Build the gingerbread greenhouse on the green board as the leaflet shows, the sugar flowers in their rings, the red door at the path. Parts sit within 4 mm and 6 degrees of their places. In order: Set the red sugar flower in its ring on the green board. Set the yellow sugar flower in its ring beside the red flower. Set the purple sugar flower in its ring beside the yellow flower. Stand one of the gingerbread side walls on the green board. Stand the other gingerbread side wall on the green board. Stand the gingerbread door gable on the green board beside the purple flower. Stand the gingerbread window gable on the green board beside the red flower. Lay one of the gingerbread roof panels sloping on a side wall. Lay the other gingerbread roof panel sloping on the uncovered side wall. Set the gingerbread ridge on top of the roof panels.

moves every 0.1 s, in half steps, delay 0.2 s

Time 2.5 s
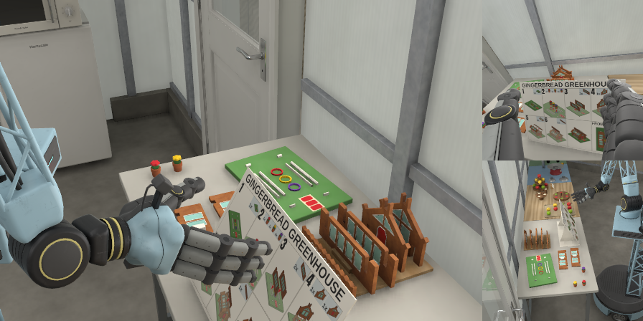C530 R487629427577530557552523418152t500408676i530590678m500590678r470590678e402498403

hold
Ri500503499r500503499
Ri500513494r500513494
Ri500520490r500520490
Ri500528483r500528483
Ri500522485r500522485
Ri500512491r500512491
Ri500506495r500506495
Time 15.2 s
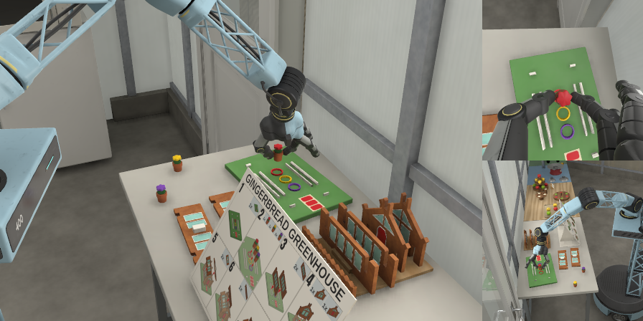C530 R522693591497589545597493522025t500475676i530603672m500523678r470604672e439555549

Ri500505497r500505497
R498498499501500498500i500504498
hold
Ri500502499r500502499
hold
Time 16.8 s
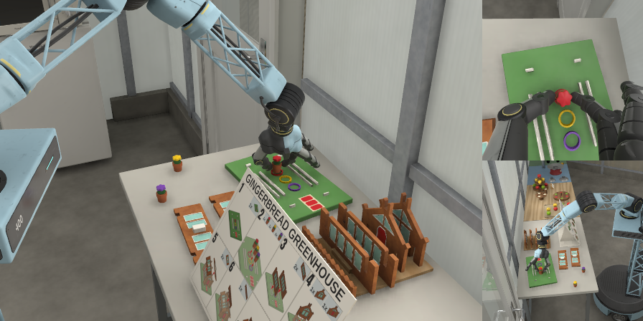C530 R521703591497589545597493521025t500475676i530609669m500523678r470610669e441560550

R499500497
hold
R500500500
hold
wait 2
Rt500502499m500497499
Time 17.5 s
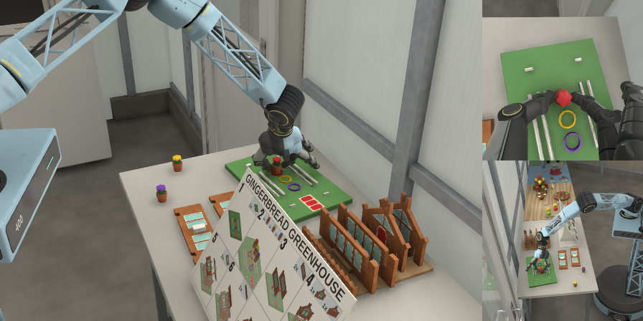C530 R521703591497589546597492521025t500475676i530609669m500523678r470610669e441561550

R501500498t500501500m500499500
Rt500499500m500501500
Rt500499500
R500500500t500498500m500501500
Rm500501500
R500492500t500494500i500501499m500505500r500501499
R498482499t500492500i500508495m500508500r500508495
R498462499t500489500i500511492m500511500r500511492
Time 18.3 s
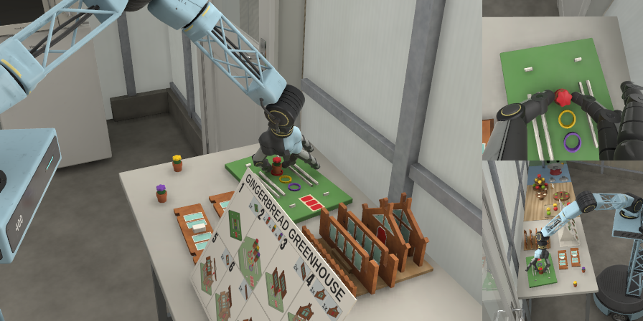C530 R521703591497589546597492521029t500473676i530609669m500525678r470610669e441561550

R498446499i500511492m500508500r500511491e481464496
R490428501500502500500i500506495r500507494e470452497
R476418505500504500500r500505496e456438496
R452420507500510500500i500504496e439426498
R429432512500516500500e425422499
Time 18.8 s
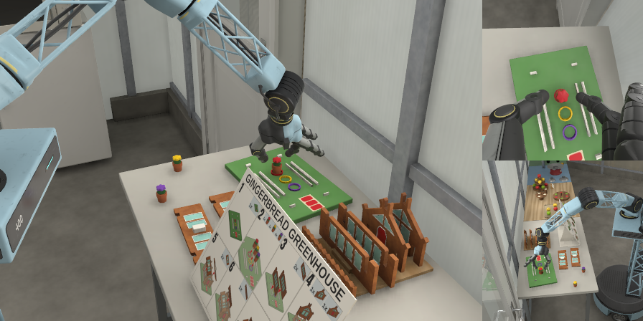C530 R520692591497589546598492521051t500462676i530620661m500536678r470621660e437553549

R402456518500520500500i500502498e414426502
R385478520500520500500i500505496e408436503
R375502521499522502500e411450507
R373518522499522502500i500503497r500500499e419464509
R375530521500522500500e421474513
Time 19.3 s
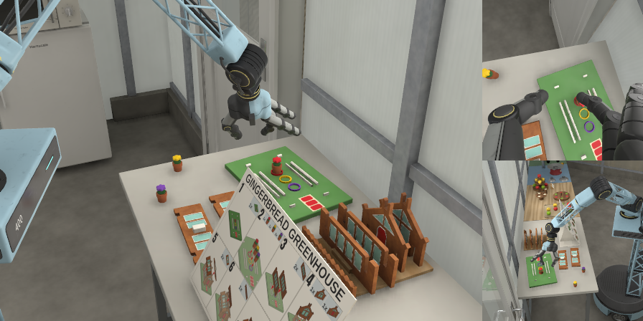C530 R500677594505588546599491506053t500461676i530622660m500537678r470624657e417533549

R378536520500522500500r500501499e423486518
R380544521500522500500e421502526
R385550520500520500500e416514535
R399554516498518499500e417528540
R417550513498514499500e424534540
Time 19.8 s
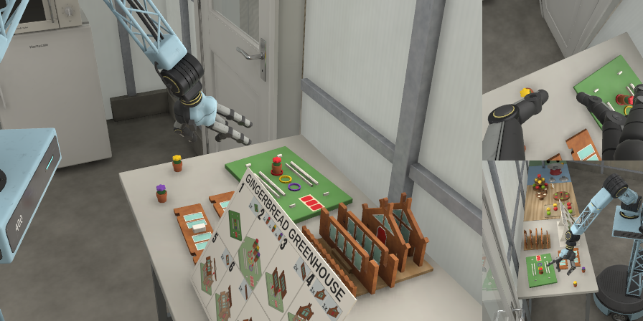C530 R467685600515588545598492484053t500461676i530625657m500537678r470625656e395527553

R444536510500510500500
R469524506
R487512502
hold
R497500501
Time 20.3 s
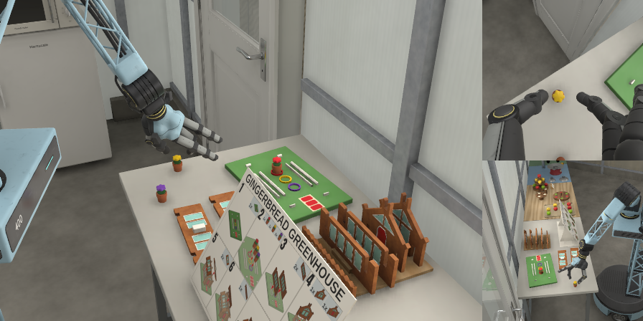C530 R448696603520588542596491473053t500461676i530625657m500537678r470625657e378534561

R500500500
hold
hold
hold
R500506500500502500500t500502500m500498500
R500516500t500506500m500494500
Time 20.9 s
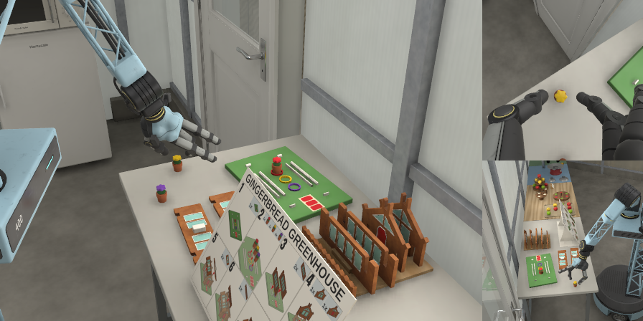C530 R447697603520588542596491473053t500461676i530625657m500537678r470625657e378535562

R498528499t500509500m500491500
R500534500t500511500m500489500
R500534500t500512500m500488500
R500530500t500503499i500499501m500496499r500499501
R499524497t500506498i500494505m500492497r500494505
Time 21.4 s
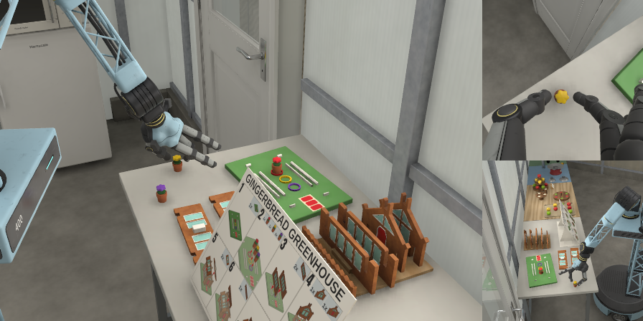C530 R447702603520589542596491472037t500468676i530625657m500529678r470625657e377540565

R499516497t500505498i500493506m500492497r500493506
R500508500i500492506r500493506
Ri500492506r500492506
Ri500492506r500492506
Ri500492505r500492506
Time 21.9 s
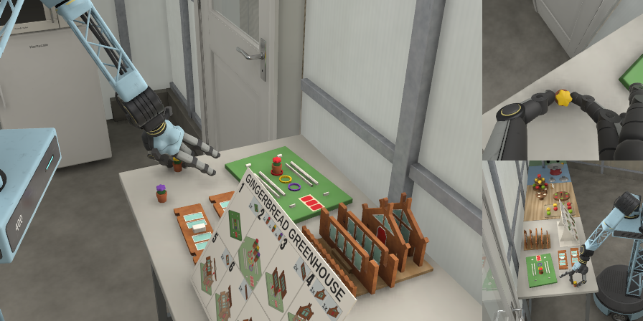C530 R447708603520588542596491472025t500474675i530618662m500523677r470619662e377546569

Ri500492505r500492505
Ri500492505
R500500500i500492504
R500494500i500494503m500494499r500495502
R505484498
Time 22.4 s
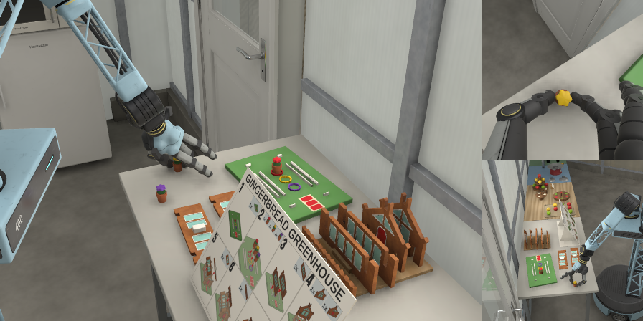C530 R447708603520588542596491472025t500475675i530606670m500522677r470607671e377546569

R519466495i500499501r500495502
R535450488
R559442481
R578440475
R596444472
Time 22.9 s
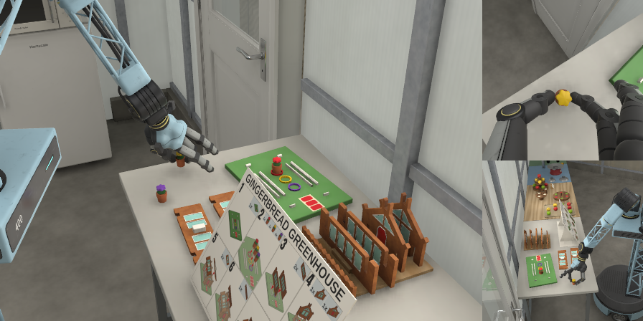C530 R451701602520588542596491472025t500474675i530600674m500522678r470600673e380540565

R605450470499498502500
R607458469e580478460
R608462467500498500500e569490468
R608466467e566500473
R611472466502498501500e564506476
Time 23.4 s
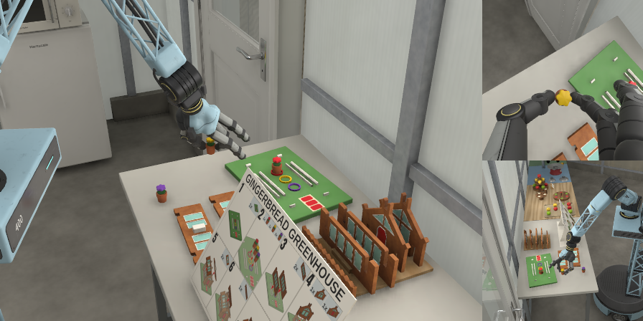C530 R476687595519589542596492473025t500474675i530600674m500522678r470600673e400529553

R612480465e564518484
R611488466501498498500e564526488
R608504467e567538495
R603522469e571550497
R584540474e565556498
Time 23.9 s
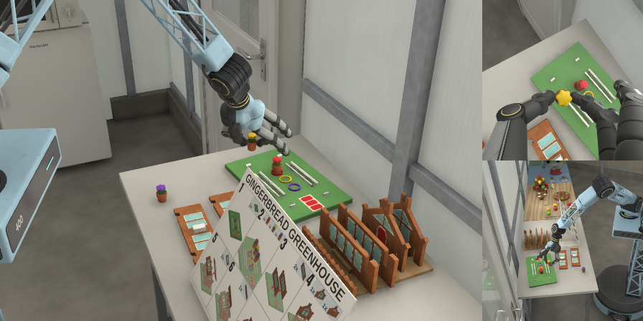C530 R506681586518589543597492475025t500474675i530600674m500522678r470600673e418532547

R561548482501498498500e555554501
R535540490
R516526495
R504514498
R501504498
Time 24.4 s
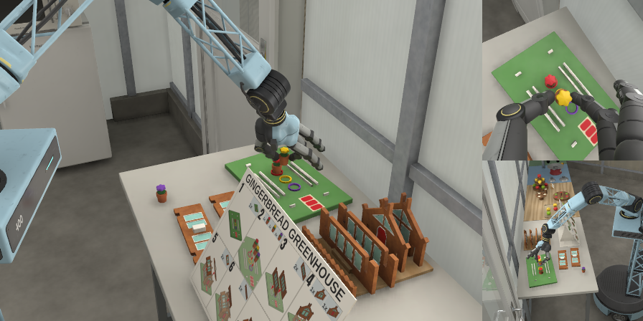C530 R526691580518589543597492477025t500474675i530600674m500522678r470600673e434545547

hold
R500500500
hold
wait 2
R500506500499500502500
R499514502
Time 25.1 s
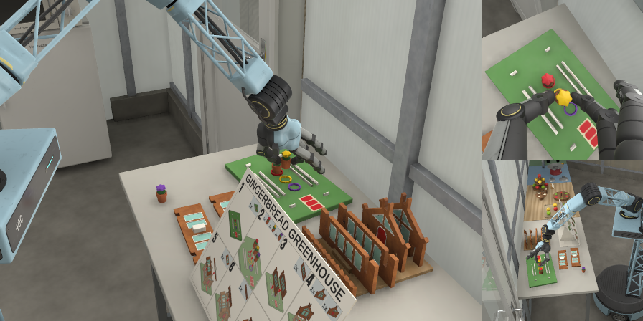C530 R527693580519588543597491476025t500474675i530600674m500522678r470600673e435547547

R499524502
R497532501
R498534499
R500534500e508526509
R500526500
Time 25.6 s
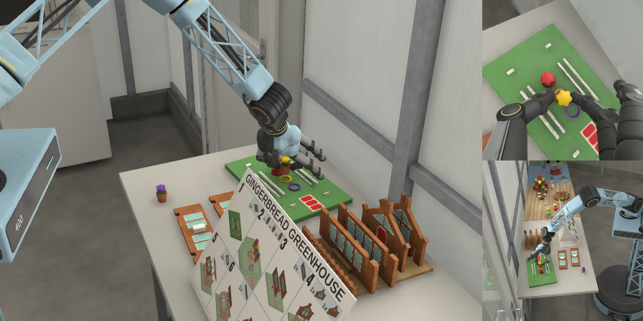C530 R526698581518589543597492476025t500474675i530600674m500522678r470600673e437550548

R500516500
R501506498
hold
hold
hold
